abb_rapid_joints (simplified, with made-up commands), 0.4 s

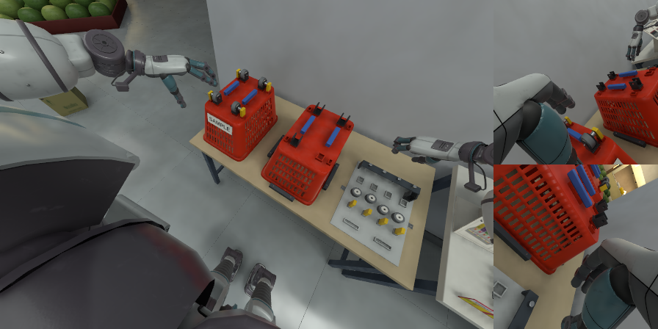R joints 38 50 -23 92 79 -61 -73, 731 -377 246, 45 -9 -89, 23 97 1, 50, tips 21 23 153, 30 93 155, 6 94 154. L joints 84 105 -89 123 141 -25 -63, 481 430 417, 31 -29 -90, -68 60 -43, 119, tips 21 14 152, 30 -130 154, 6 -130 154. Torso joints 553. Base. Camera 107 30 809, 43 23 -87, 47 -88 0
T_ROB_R: MoveAbsJ [38.2,50.1,-23.5,91.9,78.6,-60.6,-73.5], v10, fine, tool0;
T_ROB_R: g_MoveTo 49.6;
T_ROB_R: Set_thumb [21.0,23.3,152.9];
T_ROB_R: Set_index [29.8,93.0,154.7];
T_ROB_R: Set_middle [6.0,93.5,154.4];
T_ROB_L: MoveAbsJ [83.8,104.8,-89.0,123.0,140.8,-25.1,-63.4], v10, fine, tool0;
T_ROB_L: g_MoveTo 119.0;
T_ROB_L: Set_thumb [21.3,13.6,151.9];
T_ROB_L: Set_index [29.9,-129.6,153.6];
T_ROB_L: Set_middle [5.8,-130.1,154.5];
Set_torso [553.1];
Set_base [0.0,0.0,0.0];

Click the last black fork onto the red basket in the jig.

T_ROB_R: MoveAbsJ [27.9,52.8,-18.0,88.6,82.0,-49.5,-87.6], v300, fine, tool0;
T_ROB_R: g_MoveTo 49.7;
T_ROB_R: Set_thumb [21.0,23.0,153.0];
T_ROB_R: Set_index [29.7,93.5,154.7];
T_ROB_R: Set_middle [6.0,93.6,154.3];
T_ROB_L: MoveAbsJ [83.7,104.8,-88.8,123.0,140.6,-25.2,-63.3], v10, fine, tool0;
T_ROB_L: Set_middle [5.7,-130.1,154.5];
Set_base [-0.1,0.0,0.0];
